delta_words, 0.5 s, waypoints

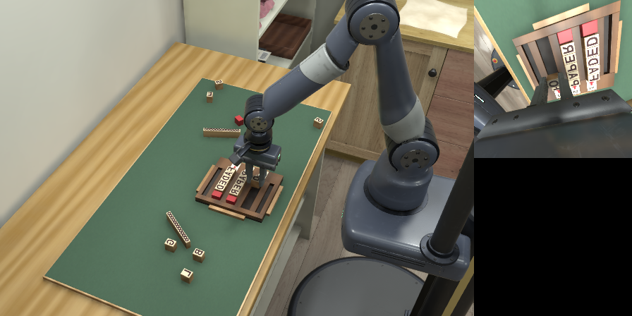R 56 1011 959, -1 100 0, -92 -1 39, 23. Base. Camera 1079, 0 70 72, 100 -1 0

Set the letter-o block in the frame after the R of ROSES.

R right 1 down 19 away 5 close 13 B500500500
